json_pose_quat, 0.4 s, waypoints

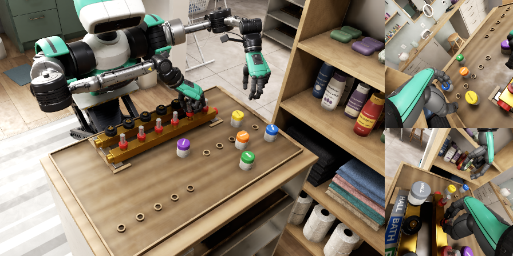R 480 120 960, 1 0 -100, 49 87 1, 14, tips 15 32 124, 23 59 124, 5 63 125, -10 43 56, -22 42 51. L 574 307 1023, 0 -1 -100, -94 33 0, 47, tips 15 -16 124, 24 -78 125, 6 -78 125, -10 -40 66, -21 -39 59. Base. Camera 1216 -487 1707, -57 49 -66, 60 80 6
{"right": {"position": [0.480, 0.120, 0.960], "rotation": [0.003, 0.253, 0.968, 0.003], "gripper": 0.014, "thumb": [0.015, 0.032, 0.124], "index": [0.023, 0.059, 0.124], "middle": [0.005, 0.063, 0.125], "ring": [-0.010, 0.043, 0.056], "little": [-0.022, 0.042, 0.051]}, "left": {"position": [0.574, 0.307, 1.023], "rotation": [0.003, 0.578, -0.816, 0.003], "gripper": 0.047, "thumb": [0.015, -0.016, 0.124], "index": [0.024, -0.078, 0.125], "middle": [0.006, -0.078, 0.125], "ring": [-0.010, -0.040, 0.066], "little": [-0.021, -0.039, 0.059]}, "base": [0.000, 0.000, 0.000]}

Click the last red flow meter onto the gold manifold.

{"right": {"position": [0.481, 0.118, 0.951], "rotation": [0.002, 0.253, 0.968, 0.000], "gripper": 0.000, "thumb": [0.014, 0.046, 0.119], "index": [0.023, 0.057, 0.123], "middle": [0.005, 0.050, 0.120], "ring": [-0.011, 0.044, 0.056], "little": [-0.021, 0.041, 0.052]}, "left": {"position": [0.575, 0.307, 1.023], "gripper": 0.048, "thumb": [0.016, -0.015, 0.124], "index": [0.024, -0.079, 0.125], "little": [-0.021, -0.039, 0.060]}}
